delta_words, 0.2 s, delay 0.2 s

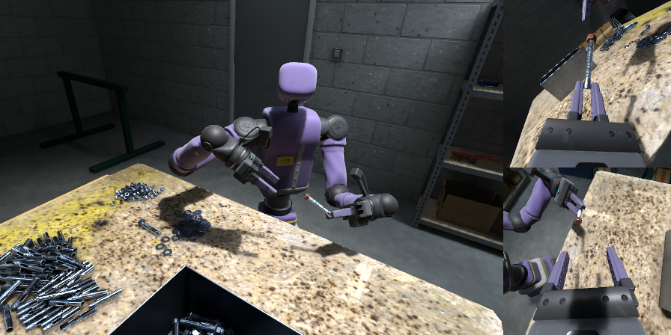R 64 352 581, 80 57 -18, -17 -7 -98, 58. L 224 427 569, -92 -7 -38, -32 67 67, 12. Camera 560, 2 47 88, 100 -4 0

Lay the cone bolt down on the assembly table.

R left 14 down 2 near 5 tipaway 0 L right 23 down 29 near 17 tipaway 16 cw 4 tipright 11 close 12
